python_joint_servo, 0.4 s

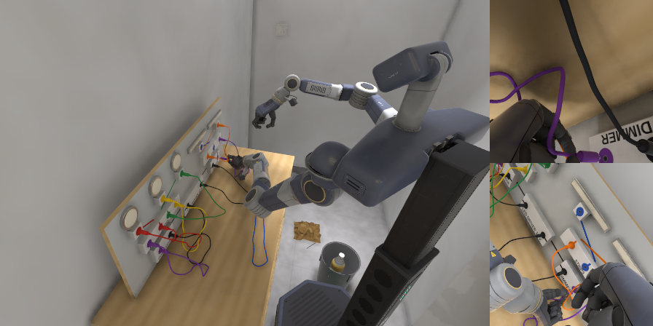R joints 15 98 -87 60 109 -62 -28, 598 28 286, 6 -2 -100, 34 94 0, 11, tips 18 29 107, 17 65 108, 7 43 74, -10 40 66, -21 40 59. L joints 11 46 -63 52 -18 -42 -81, 739 145 75, 92 38 10, -23 33 91, 0, tips 18 -36 107, 19 -52 108, 7 -45 63, -10 -42 56, -22 -42 51. Torso joints 638. Base. Camera -244 697 878, 67 -45 -59, -55 -84 2
right.servo_j([0.261, 1.718, -1.513, 1.040, 1.906, -1.085, -0.497])
right.gripper.move(0.011)
right.move_thumb(0.018, 0.029, 0.107)
right.move_index(0.017, 0.065, 0.108)
right.move_middle(0.007, 0.043, 0.074)
right.move_ring(-0.010, 0.040, 0.066)
right.move_little(-0.021, 0.040, 0.059)
left.servo_j([0.193, 0.806, -1.091, 0.899, -0.318, -0.737, -1.413])
left.gripper.move(0.000)
left.move_thumb(0.018, -0.036, 0.107)
left.move_index(0.019, -0.052, 0.108)
left.move_middle(0.007, -0.045, 0.063)
left.move_ring(-0.010, -0.042, 0.056)
left.move_little(-0.022, -0.042, 0.051)
torso.move(0.638)
base.move(0.000, 0.000, 0.000)

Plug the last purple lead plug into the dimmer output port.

right.servo_j([0.260, 1.717, -1.513, 1.039, 1.906, -1.085, -0.498])
right.move_thumb(0.018, 0.028, 0.107)
right.move_index(0.018, 0.065, 0.108)
right.move_middle(0.007, 0.044, 0.074)
right.move_ring(-0.010, 0.041, 0.065)
right.move_little(-0.021, 0.040, 0.060)
left.servo_j([0.192, 0.830, -1.084, 0.850, -0.297, -0.696, -1.424])
left.move_thumb(0.019, -0.047, 0.101)
left.move_index(0.021, -0.041, 0.101)
left.move_ring(-0.011, -0.043, 0.056)
